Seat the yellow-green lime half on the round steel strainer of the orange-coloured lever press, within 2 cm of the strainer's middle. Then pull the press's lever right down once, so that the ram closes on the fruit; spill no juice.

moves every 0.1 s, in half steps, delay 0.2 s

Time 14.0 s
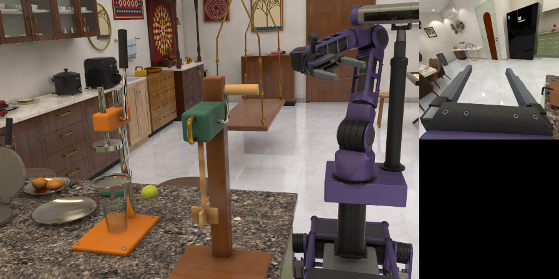C516 R600536544533506406410530470080e653523650

hold
R499500502
R494496503499502502500
R482492508498506503500e495504513
R470486512496510507500e488508523
R456480520497512510500e485510529
R441474525496516511500e481512533
R424472534494520510500e475516539
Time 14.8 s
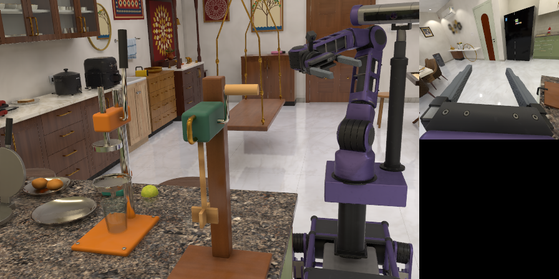C516 R596535546529506405408527473080e651524652

R410472542491524511500e469520544
R393472551491528511500e463524550
R375476558492532509500e455526552
R357486569491536507500e445528553
R342502574494538503500e437532551
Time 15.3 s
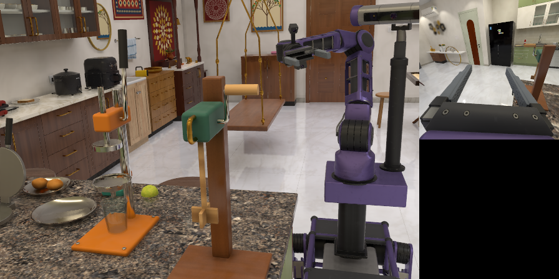C516 R573527556509501400402517491080e643528664

R328520579496540500500e429536546
R318540583498542496500e423540540
R314564583501544494500e417540534
R311592579505544491500e412542527
R317616573509542489500e411542517
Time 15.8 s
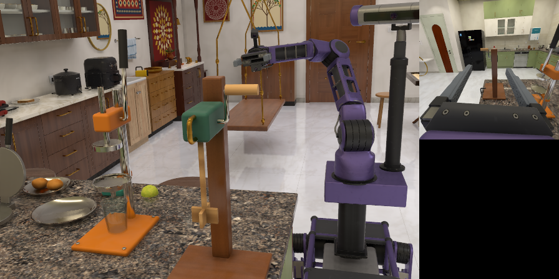C516 R529530577474496403404516525080e624538677

R325636568514540488500e410542507
R339650560519538488500e410540498
R360658552522536487500e416538492
R380662545524532486500e422536486
R399658540527528490500
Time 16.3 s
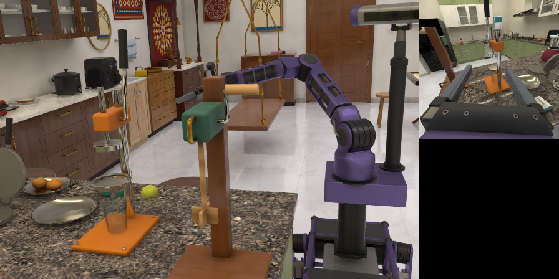C516 R479564596442510419422520559080e598550681

R417646534528524491500
R434630529526520492500
R449612523524514495500
R462592521521512496500
R473568514516510496500
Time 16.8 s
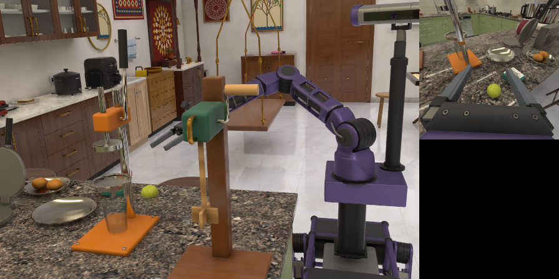C516 R453606606427533440439510579080e578560676

R482548510511506497500
R491526507505504499500
R499508502503502499500
hold
R500500500
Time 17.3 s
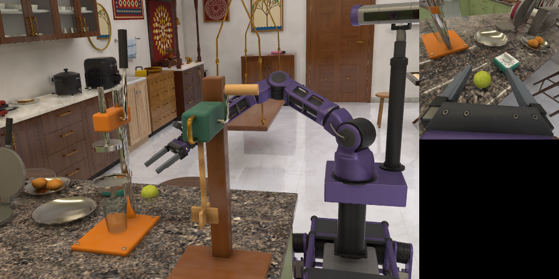C516 R446624609424542450445500584080e571564672

hold
R499504497
R496522486
R492540474
R490552471
R490554471
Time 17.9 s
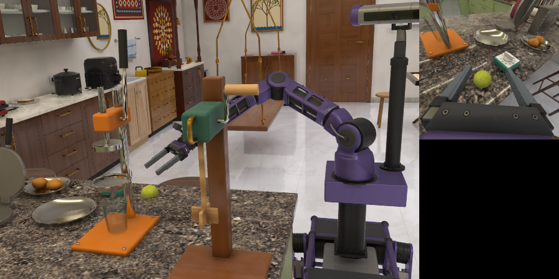C516 R446626608424542450445500584080e570565671

R491546481
R492538490
R494530494
R495524497
R497512498
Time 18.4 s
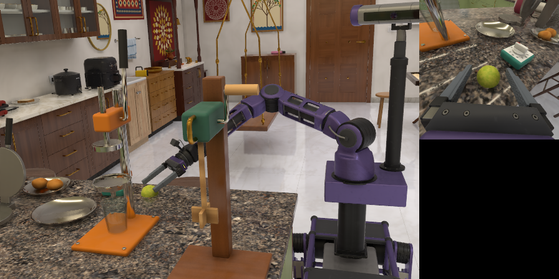C516 R443639602424542450445500584080e564577672

hold
R500500500
R502500501500500500475
hold
R500500500
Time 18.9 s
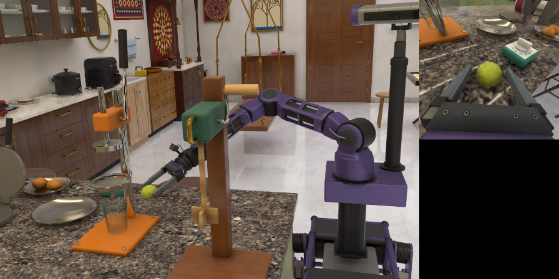C516 R443643601424542450445500584080e563581672

hold
hold
hold
hold
R500500500500500500497
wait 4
R505470487
R515440471500502500500
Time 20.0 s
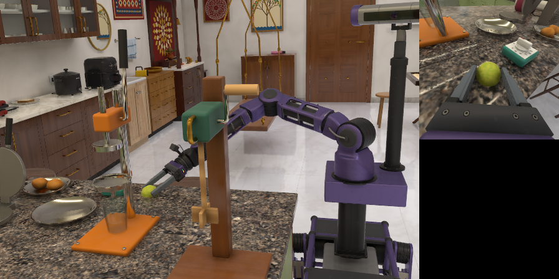C516 R443643601424542450445500584057e563581672

R524428451500506500500
R529434438500512500500e509430468
R536438428500514500500e506432459
R539440423500516500500
R537444426500518500500
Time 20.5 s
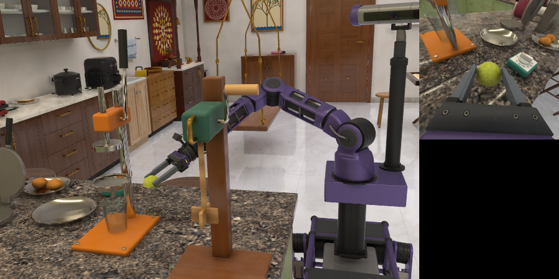C516 R447629592422542454450500586057e565567667

R539444423500516500500
R538446425500516500500
R534446423500518500500
R527446416500518500500
R516450414500518500500e493460410
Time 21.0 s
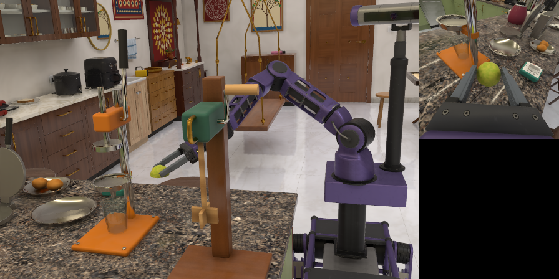C516 R458613571416542467464500593057e566551653

R503458413500520500500
R491462409500520500500
R478468408500520500500
R473470412500520500500
R476480427500516500500
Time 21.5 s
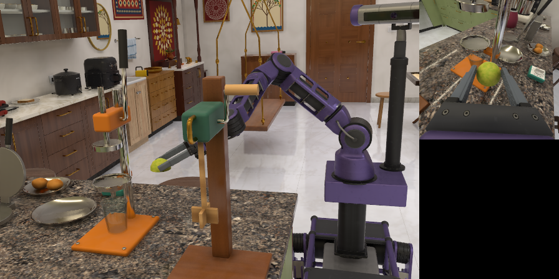C516 R460600547411542483481500598057e562543628

R482486448499512502500
R491490472
R497496489
hold
hold
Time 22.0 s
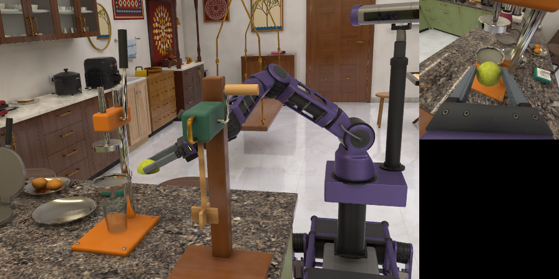C516 R455595529410542495494500600057e555550608

hold
R472500500e494510487
R444504497e484528476
R429508495e477542472
R426504496e474548469
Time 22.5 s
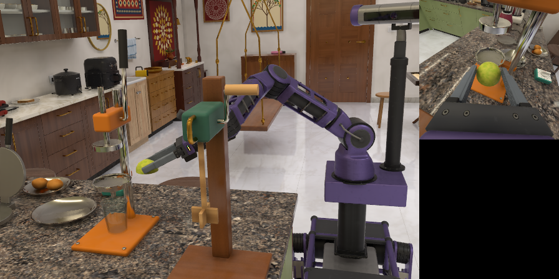C516 R453595529409542495494500600057e555551607

R428506497e476548462
R435510496
R454516496
R473522498
R488520500
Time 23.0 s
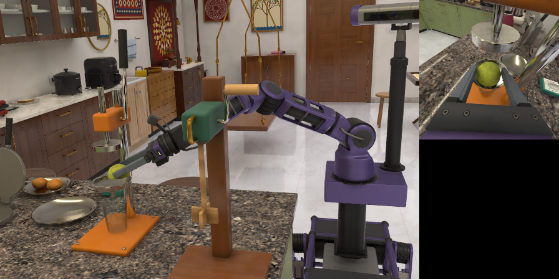C516 R433597528410543495494500600057e549564598

R494516499500500500509
R497510498
hold
hold
hold
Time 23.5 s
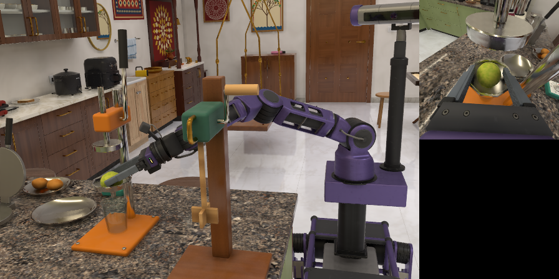C516 R429602528410542495494500600066e547569596

hold
R518486501
R540472503500500500509
R567468505
R586470507500500500511e532428544
R587454510498500503500e540424542
R573436513496498507500e543430542
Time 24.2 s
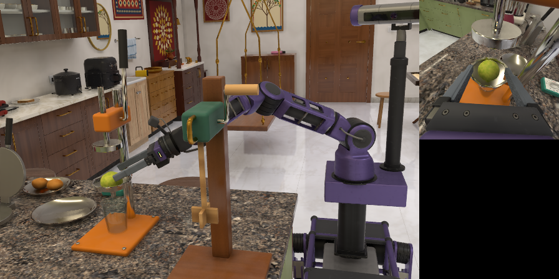C516 R438598528410542495494500600075e549561601

R550418518497496510500
R530404520495496513495
R518398520494496515500
R514396520494494515500e541456529
R511396521493494517500e542458527
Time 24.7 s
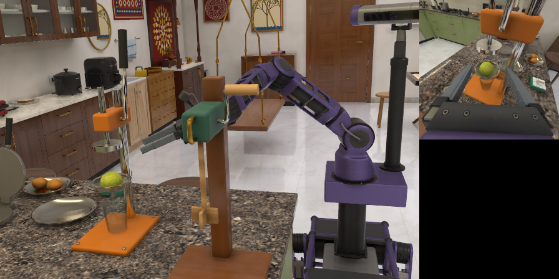C516 R455578532406534491491503600073e560544613

R513396522491494515495e540464526
R514396520493494517500e539468525
R514394520493494517497e536472521
R509398519494494515500e534476518
R503400518494496515493e527482514
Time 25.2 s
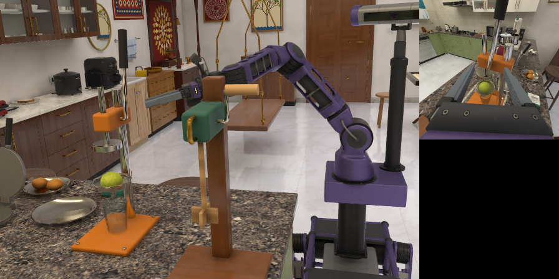C516 R458549538403519484485509598068e572533620

R481416509495496513500e502498501
R455438501494496510494e475518487
R439468494e457532475
R435486487498500503496e452538467
R439496485499500502500
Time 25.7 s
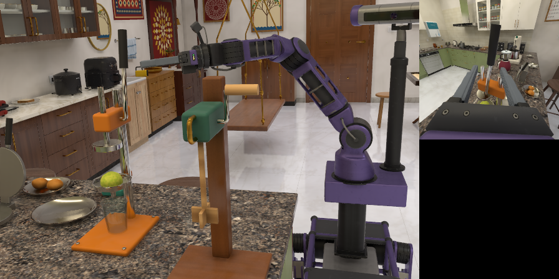C516 R455525542402506479480513597052e574531622

R449500488
R473500495
R491500499
hold
R500500500500500500470
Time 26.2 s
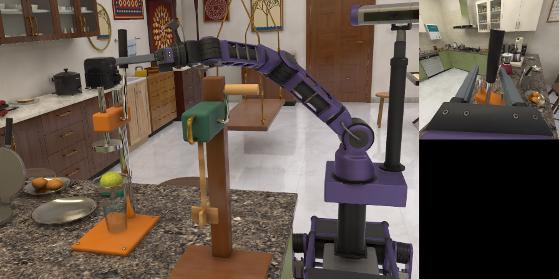C516 R441524539402505479479513597048e564540613

hold
hold
hold
hold
hold
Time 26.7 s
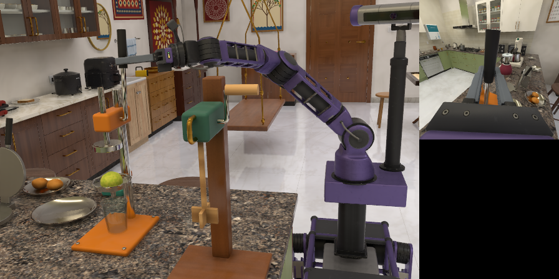C516 R440523539402505479480513597024e563540613

R502498497500500500492
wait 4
R499498483510496503500
R494496466519494507500
R490496450527490509500
R487500443531488511500
R486504438531488514500
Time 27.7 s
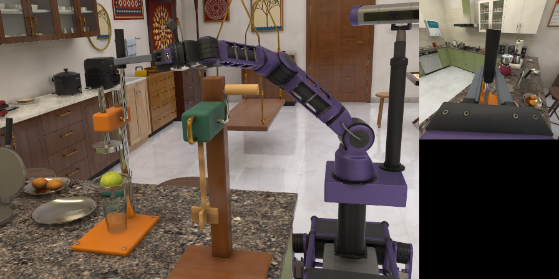C516 R439523536403505478478505597024e562541611

R484508437531488514500
R484514437533486515500
R485518440533486515500
R485522442533488515500
R485528442532488517500
